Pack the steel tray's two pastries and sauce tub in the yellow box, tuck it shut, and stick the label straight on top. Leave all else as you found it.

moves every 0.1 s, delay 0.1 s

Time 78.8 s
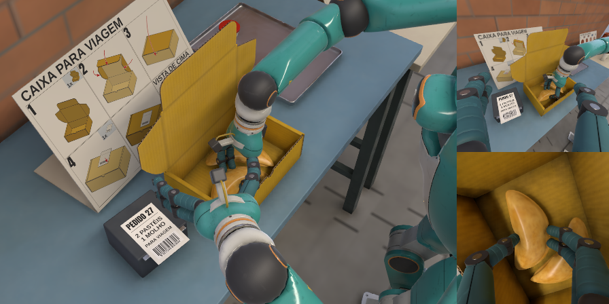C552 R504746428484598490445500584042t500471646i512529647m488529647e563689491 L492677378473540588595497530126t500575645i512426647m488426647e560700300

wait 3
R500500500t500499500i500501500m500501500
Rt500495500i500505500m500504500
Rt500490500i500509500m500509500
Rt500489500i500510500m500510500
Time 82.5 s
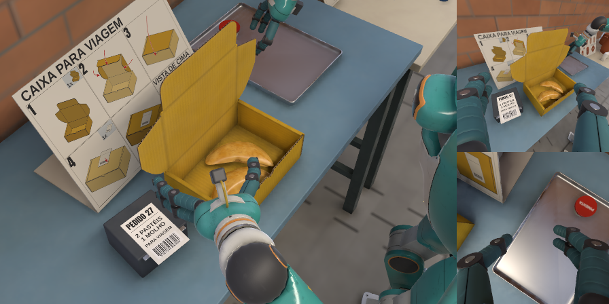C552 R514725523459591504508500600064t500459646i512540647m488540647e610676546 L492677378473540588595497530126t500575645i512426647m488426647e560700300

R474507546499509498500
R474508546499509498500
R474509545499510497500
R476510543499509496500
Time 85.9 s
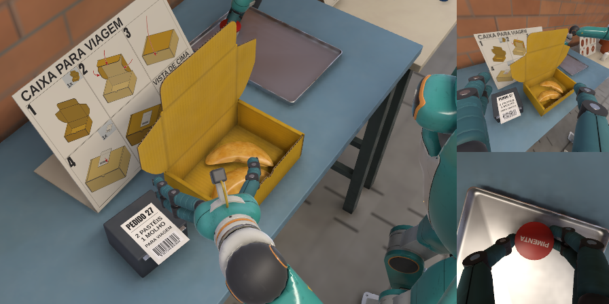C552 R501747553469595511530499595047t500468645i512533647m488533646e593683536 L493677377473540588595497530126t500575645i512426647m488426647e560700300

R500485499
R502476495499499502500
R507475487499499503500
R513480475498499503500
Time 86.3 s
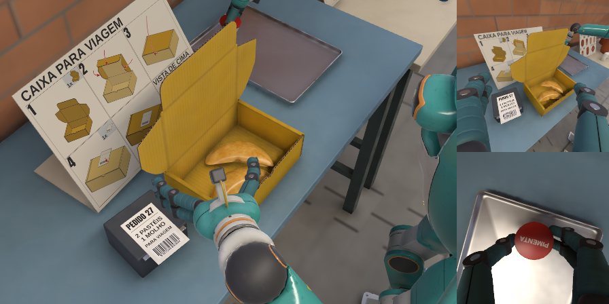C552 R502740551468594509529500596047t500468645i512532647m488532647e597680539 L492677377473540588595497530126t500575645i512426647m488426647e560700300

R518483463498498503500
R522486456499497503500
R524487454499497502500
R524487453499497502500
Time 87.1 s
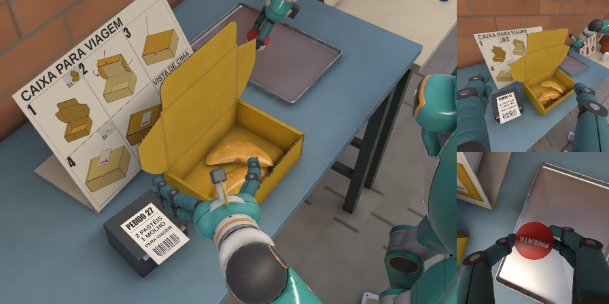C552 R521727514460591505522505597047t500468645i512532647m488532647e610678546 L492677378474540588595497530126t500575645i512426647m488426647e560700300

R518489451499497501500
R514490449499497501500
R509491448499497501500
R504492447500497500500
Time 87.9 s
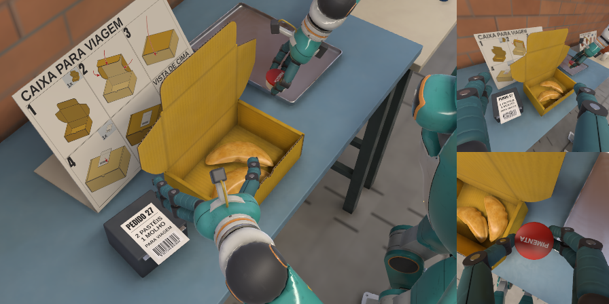C552 R526720470458591500513506599047t500468645i512532647m488532647e586683530 L492677378473540588595497530126t500575645i512426647m488426647e560700300

R473502454500497499500
R468504457500497499500
R465506460500497499500
R464507462501497498500
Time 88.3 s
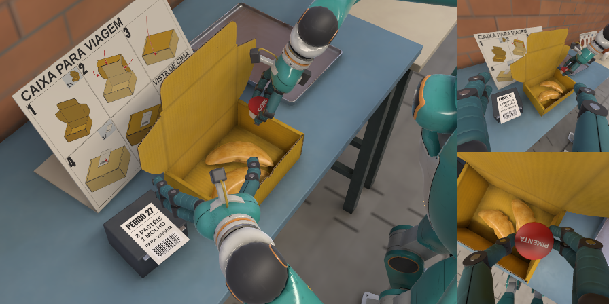C552 R514721450460592499509505599047t500468645i512532647m488532647e571684513 L492677378473540588595497530126t500575645i512426647m488426647e560700300

R463507463501497498500
R462506463500497498500
R463507464500498498500
R468506469501498497500
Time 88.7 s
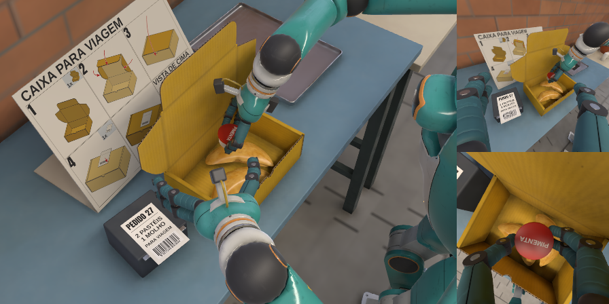C552 R495725432464593499505503600047t500468645i512532647m488532647e561680492 L492677378473540588595497530126t500575645i512426647m488426647e560700300

R475505476501498497500
R484503485501499498500
R493501494
hold
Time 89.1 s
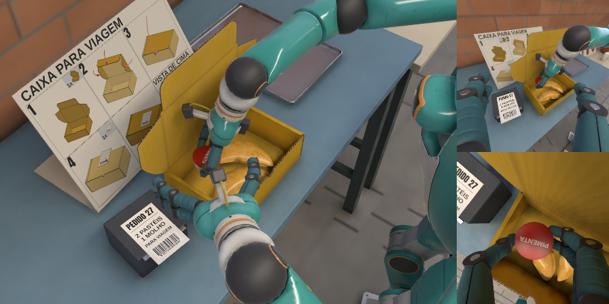C552 R488726424468595500503501600047t500468645i512531647m488532647e558677479 L492677377473540588595497530126t500575645i512426647m488426647e560700300

hold
hold
R496506503
R492513506501500500500
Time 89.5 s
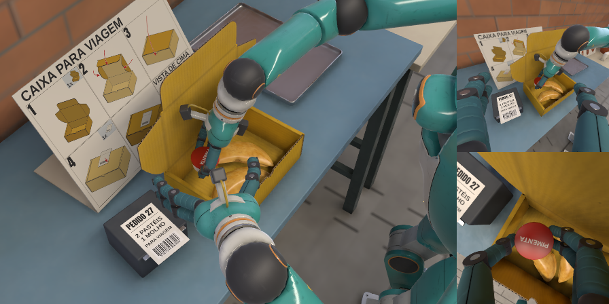C552 R487727425467594500503501600047t500468645i512531647m488532647e558677479 L492677377473540588595497530126t500575645i512426647m488426647e560700300

R494519505
R497522502e503513495
R499525501
R500524500
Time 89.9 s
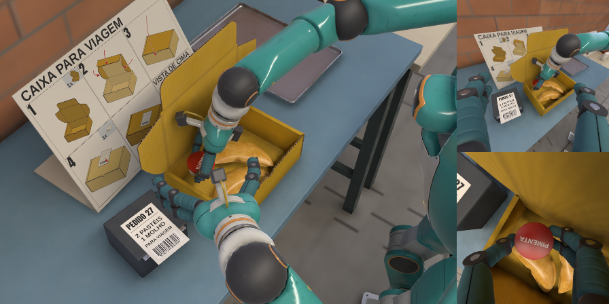C552 R485735426468595501503500600047t500468645i512531647m488532647e559682477 L492677378473540588595497530126t500575645i512426647m488426647e560700300

R500524500
R500522499
R500517500
R500511500
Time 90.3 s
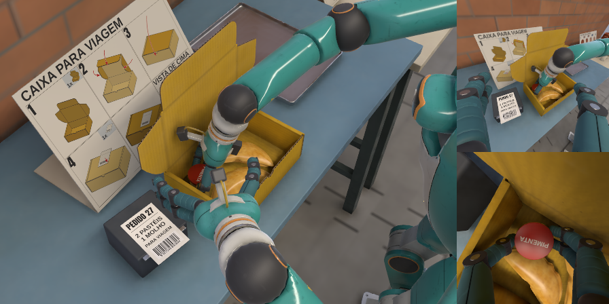C552 R485745426467595501503500600047t500468645i512531647m488532647e560686476 L492677377473540588595497530126t500575645i512426647m488426647e560700300

R500506500
hold
hold
Rt500504499i500497499m500497499
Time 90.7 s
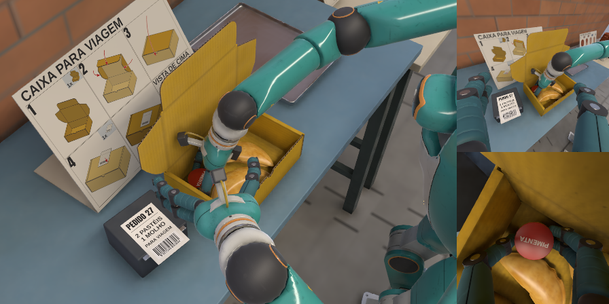C552 R485747426467594501503500600047t500468645i512532647m488532647e560687475 L492677377473540588595497530126t500575645i512426647m488426647e560700300

Rt500499500i500499500m500499500
Rt500498500i500501500m500502500
Rt500498500i500503500m500503500
Rt500497500i500504500m500505500
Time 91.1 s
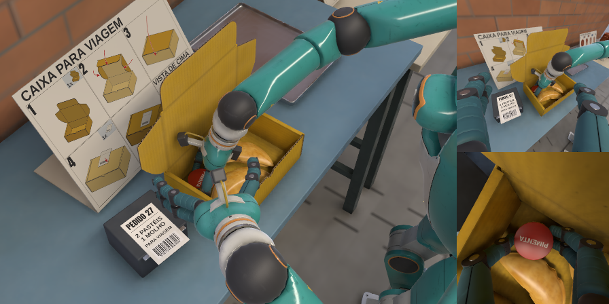C552 R485747426467594501503500600050t500465645i512533647m488533646e560687475 L492677377473540588595497530126t500575645i512426647m488426647e560700300

Rt500492500i500508500m500509500
Rt500493500m500509500
Ri500504500m500509500
Ri500502500
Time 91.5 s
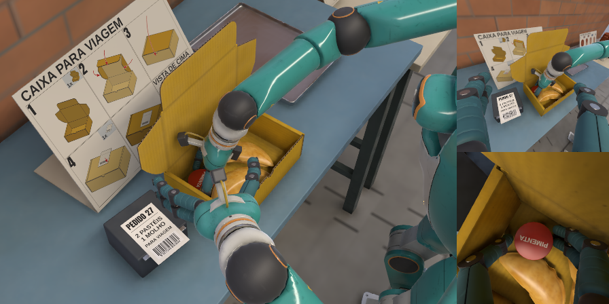C552 R485747426467594501503500600064t500459646i512539647m488541646e560687475 L492677378473540588595497530126t500575645i512426647m488426647e560700300

Rt500498500
hold
Ri500502500
Rm500500501
Rm500499501
hold
R500495500m500498500
R500484500i500502500
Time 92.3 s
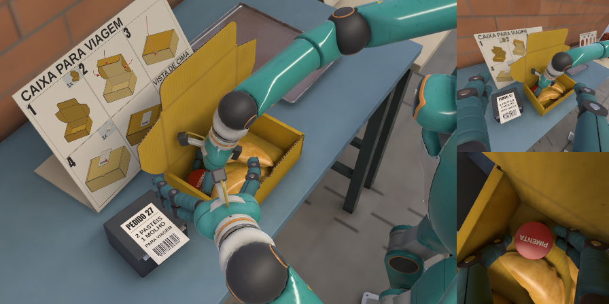C552 R485746426467594501503500600067t500458646i512540647m488543647e560686476 L492677378473540588595497530126t500575645i512426647m488426647e560700300

R500474499t500501500i500500499m500500499
R501469499t500505500i500496500m500498500
R502465500t500509499i500493499m500495499
R504462500t500499500i500501500m500498500
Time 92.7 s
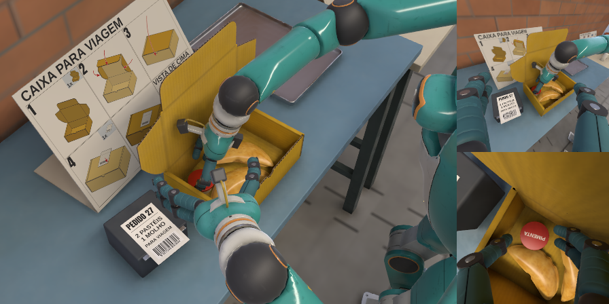C552 R486733426467594501503500600060t500462645i512538646m488541646e558680478 L492677377473540588595497530126t500575645i512426647m488426647e560700300

R507459501i500503500
R511457502t500495500e498484511
R513459504t500498500e499486511
R511467503
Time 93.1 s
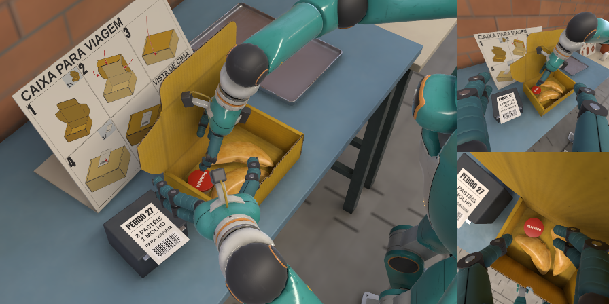C552 R490715427467594501503500600065t500459645i512540646m488540646e557673483 L492677377473540588595497530126t500575645i512426647m488426647e560700300

R506478502
hold
R501499500
hold
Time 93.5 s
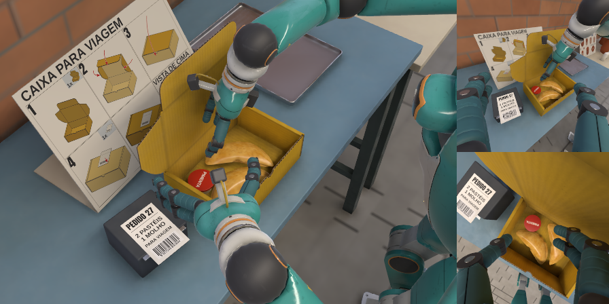C552 R492709427467594501503500600065t500458645i512540646m488540646e557670484 L492677377473540588595497530126t500575645i512426647m488426647e560700300

R500500501
hold
hold
R499500500
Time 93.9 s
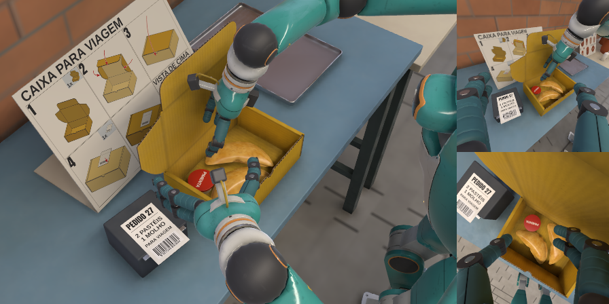C552 R492709427467594501503500600065t500458645i512540646m488540646e557670484 L492677378473540588595497530126t500575645i512426647m488426647e560700300

hold
R500500500
hold
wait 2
B499502498
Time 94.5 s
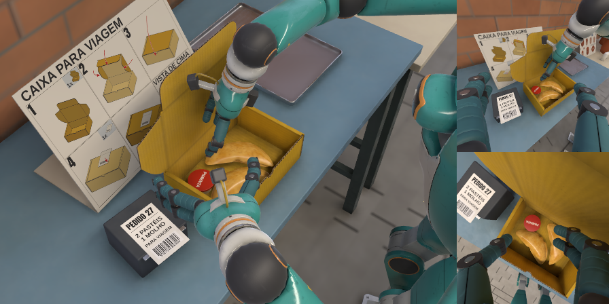C552 R492709427467594501503500600065t500458645i512540646m488540646e557670484 L492677378473540588595497530126t500575645i512426647m488426647e560700300

B499507495
B498512491
B497516487
B495520484
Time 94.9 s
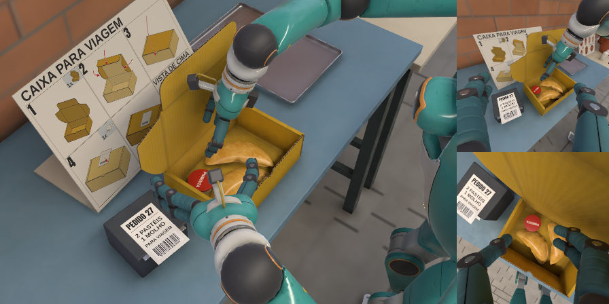C552 R492709426467594502506500600065t500458645i512540646m488540646e558670481 L491677376476540588596497528126t500575645i512426647m488426647e556700297

R500500500 B495525481
B494528478
B494531475
B493533473
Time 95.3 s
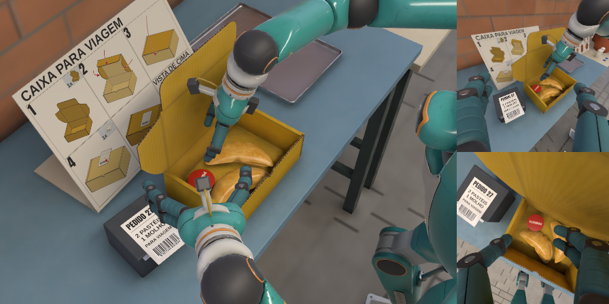C552 R492709423467594504513500599065t500458645i512540646m488540646e562670474 L487677373483540590598497520126t500575645i512426647m488426647e548700290

B493535472
B493536471
B493537471
B493538471
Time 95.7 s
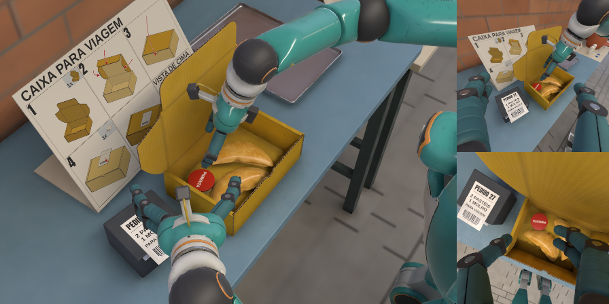C552 R492709419468594507521500598065t500458645i512540646m488540646e566670463 L483677370490540591599497513126t500575645i512426647m488426647e536700281

B493537471
B493535472
B493533473
B494531475
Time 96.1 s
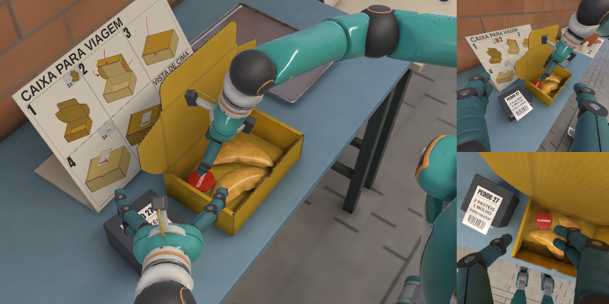C552 R491709415469594510530500595065t500458645i512540646m488540646e569670453 L478677367498540592600497503126t500575645i512426647m488426647e523700274

B495528478
B495524481
B495521484
B496516487
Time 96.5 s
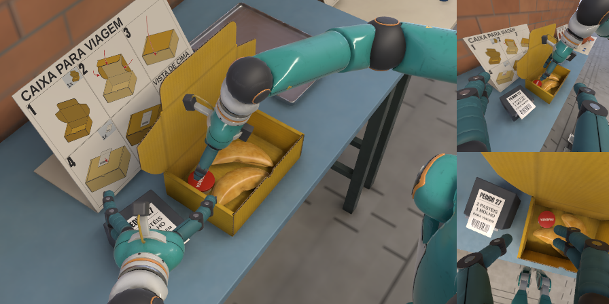C552 R490710413469594511535500594065t500458645i512540646m488540646e570670445 L475677365503540592600497498126t500575645i512426647m488426647e514700270

B498512490
B499507494
hold
hold
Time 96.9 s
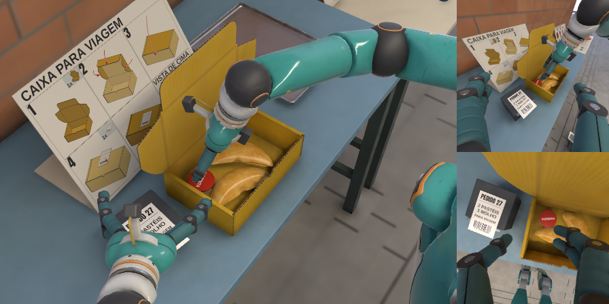C552 R490710412470595512537500593065t500458645i512540646m488540646e570670443 L473677364505540592600497496126t500575645i512426647m488426647e510700269

R502499502t500501500i500499500m500499500 L501500502t500499500i500501500m500501500
R504496508500499501500t500505500i500495500m500495500 L500501507498499500500t500491500i500509500m500509500
R507493516501497502500 L499502515495497499500t500488500i500512500m500512500
R512488526501495503500t500505500i500495500m500495500 L500502525491496499500t500489500i500511500m500511500
